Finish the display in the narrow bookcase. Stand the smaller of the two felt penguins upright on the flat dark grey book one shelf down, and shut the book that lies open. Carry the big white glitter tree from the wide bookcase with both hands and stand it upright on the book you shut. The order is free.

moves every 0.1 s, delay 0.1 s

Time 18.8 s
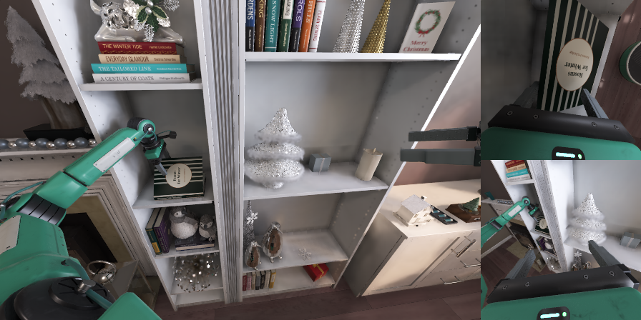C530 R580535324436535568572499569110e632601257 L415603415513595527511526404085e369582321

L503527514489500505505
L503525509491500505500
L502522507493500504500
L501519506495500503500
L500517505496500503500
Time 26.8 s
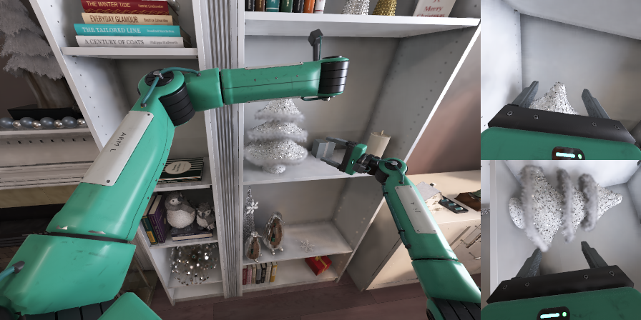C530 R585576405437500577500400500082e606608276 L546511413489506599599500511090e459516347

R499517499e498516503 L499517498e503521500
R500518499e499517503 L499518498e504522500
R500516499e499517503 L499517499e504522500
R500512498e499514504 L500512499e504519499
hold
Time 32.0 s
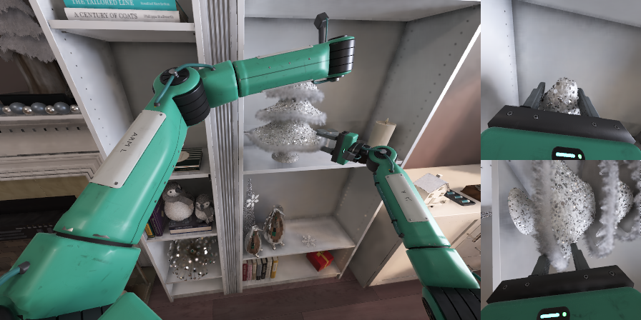C530 R577566406437500578500400500041e605604278 L550502419486508599599500514063e468515344

R496493451e520521471 L498495451e494478487
R490495451e517520471 L492497451e489476485
R484496453500500499500e515518473 L486498453500501500500e484477485
R478497456 L480499456e479477484
R473498459501501499500 L474500460500501500500e475478485
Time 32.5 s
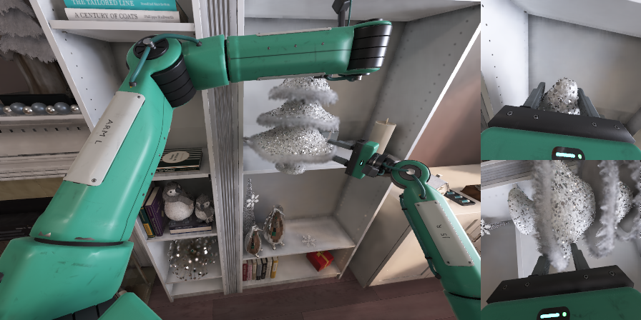C530 R574564381438500578500400500041e617616262 L548499394486507599599500514063e462502337

R467498463501501499500 L470500464500502500500e470484490
R464498466500502499500 L466500468499502500500e466486489
R460499471500502499500 L462501472499502500500e462486486
R457498475501502499500 L459500475500503500500e459491489
R455498478501502500500 L457500479500503500500e457499495
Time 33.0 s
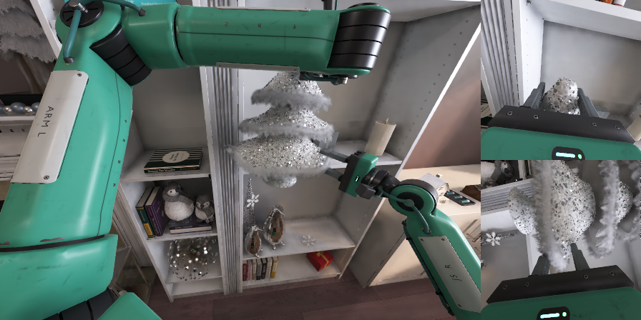C530 R559564362441501581500400501041e619624253 L532499377490507599599501510063e445492329

R452498481 L455500483
R451498485500501500500 L454500486499502499500
R451498487 L453500488
R450498490501499499500e465511518 L452500489500501499500
R449498492501498500500 L451500491
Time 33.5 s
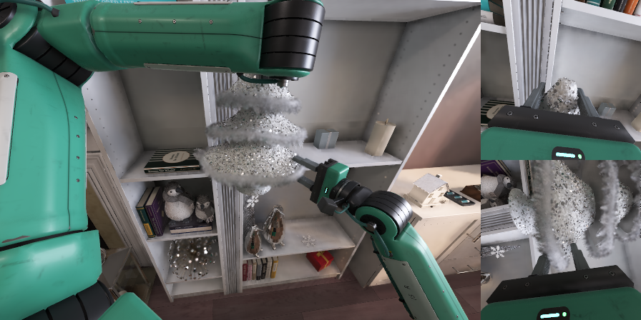C530 R535564353444500583500400501041e606631258 L509500368494508600600501505063e420495326

R448498492500497500500 L451500492
R449498493500497500500 L451500493500500499500
R450498494501496500500 L451500493
R450498495501496500500 L451500494
R449498497501496500500 L451499496500500499500
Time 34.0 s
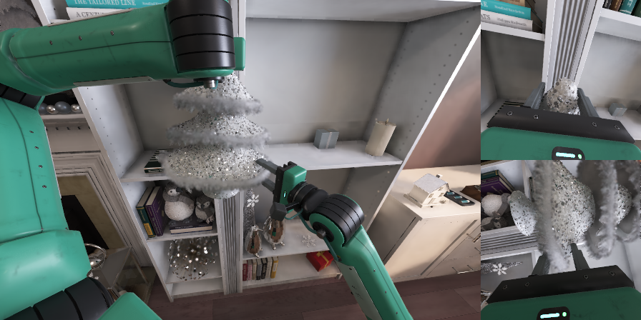C530 R509564349440501580500400500041e588635266 L484499365495508600600501504063e395507323

R449498499500496500500e462498514 L452500499
R450498502500496500500e464496514 L452500502e464548498
R451498505500495500500e466493514 L452500505e469554501
R453498510501495500500e473488516 L454501509
R455498513501495500500e486479520 L458500513500501499500
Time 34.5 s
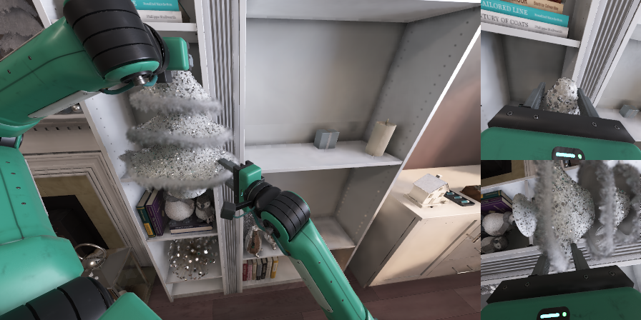C530 R486564350436500577500400501041e569634273 L461499366496508600600501504063e376530321

R459497517500496500500e490475522 L462500518e480544493
R463497521500496499500e492471523 L466500522500501499500
R469498522500496499500e497470522 L471501524500502499500
R474497520500496500500e501469521 L477500521
R482497514e503473517 L484500514
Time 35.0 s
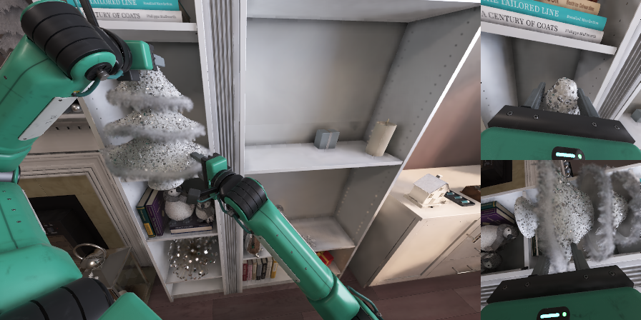C530 R463564360431500572500400500041e563623283 L438499377497508600600501502063e366550316

R489497508e502480512 L491500508500501499500
R495497503e501488507 L497500503
Re500493504
hold
R500498498500499499500
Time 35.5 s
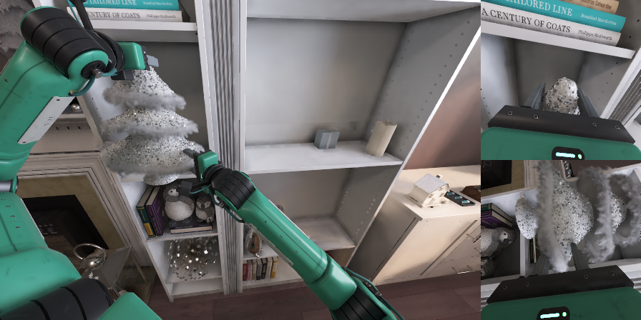C530 R457564365430500571500400500041e564615287 L433499382498508600600501502063e364554315

hold
hold
R499497503 L501500502
R498497509 L500500508501501499500
R496498518 L498500518501502499500
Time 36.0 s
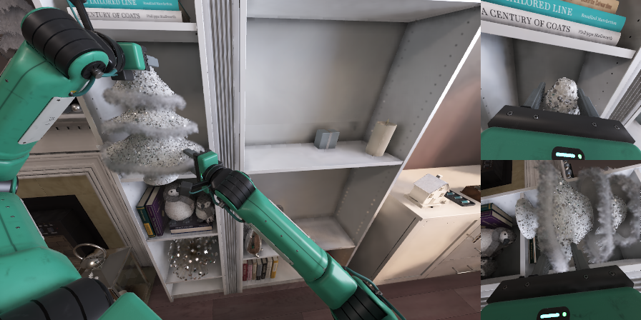C530 R457564366429500571500400500041e564615288 L433499383498508600600501502063e364554315

R494498526500499500500 L497500526501502499500
R494499530 L497501530502502499500
R495499529e501467515 L498501530
R496498527e502465515 L498501528502502499500
R497498526e498469512 L499500525
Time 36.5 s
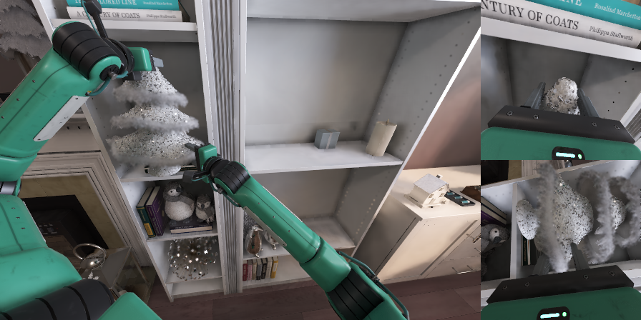C530 R455565379429499570500400499041e563606292 L431500397501505600600501499063e365555315

R497499525499499499500e495472510 L499501524501502499500
R497499524e495468511 L500501524501502500500
R497499522e496467510 L500502523501502500500
R498500520e498462510 L501502520501502500500
R498500516499500499500e500459509 L501503515
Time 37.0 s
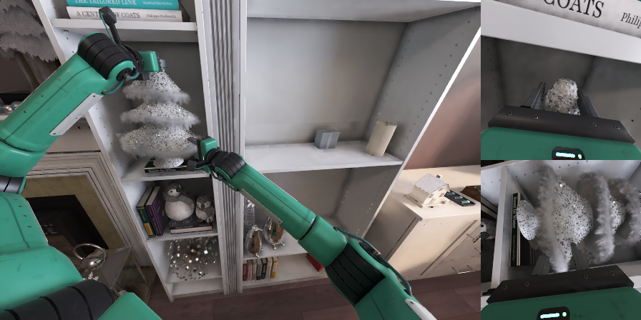C530 R453566393429499570500400499041e561593297 L430500411503503600600501497063e366554316

R499501511e501460508 L501504510
R499502506e500467506 L501505506
R500502502e500476504 L502505502
R500502500e499482503 L502505500500501500504
Re500483502
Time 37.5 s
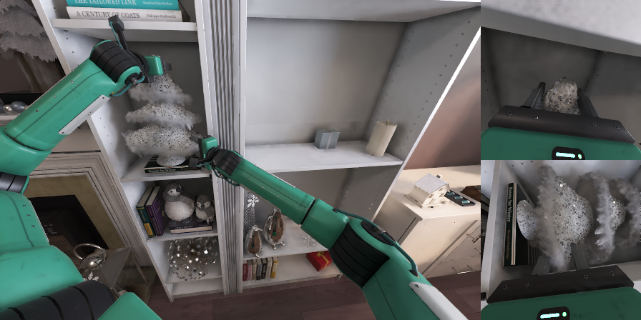C530 R453568399429499570500400499041e562581299 L429502417503503600600500497063e366554317

R499499498 L502502498
L501502498
hold
hold
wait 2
R499499498499499499536 L501502499500501500536
